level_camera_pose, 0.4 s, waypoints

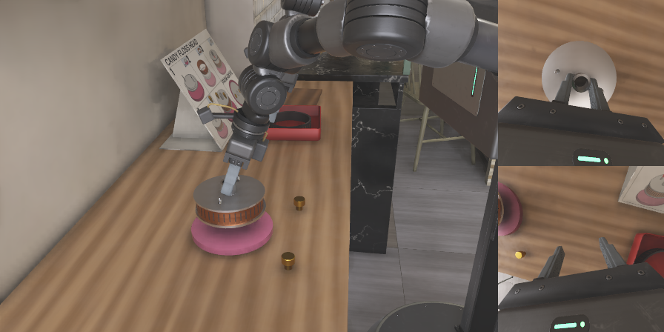R 25 413 1111, -33 94 -9, -27 0 96, 66. L -60 448 810, -34 94 6, 16 -1 99, 31. Base. Camera 562, -2 45 89, 100 5 0
R506603528467594491473500596066 L485612453466594506516499599031 B500500500

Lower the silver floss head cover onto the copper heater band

R506603528467594490473500596066 L485612453466594506516499599047
